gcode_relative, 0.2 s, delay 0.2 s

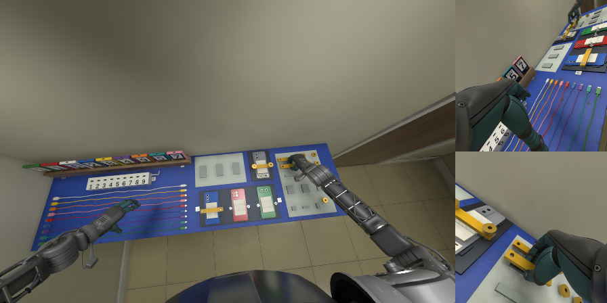R 398 -401 30, 0 1 -100, 100 -4 0, 16, tips 15 32 124, 24 62 125, 7 62 125, -10 42 57. L 252 414 155, 0 0 -100, -82 57 0, 96, tips 15 12 123, 21 -106 124, 4 -106 125, -13 -107 122. Base. Head -9 69. Camera 215 -8 864, 36 -5 -93, -15 -99 0

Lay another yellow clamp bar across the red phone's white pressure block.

T1 G91 G1 X-12.1 Y21.7 Z23.0 A0.0 B0.0 C0.0 S0.7
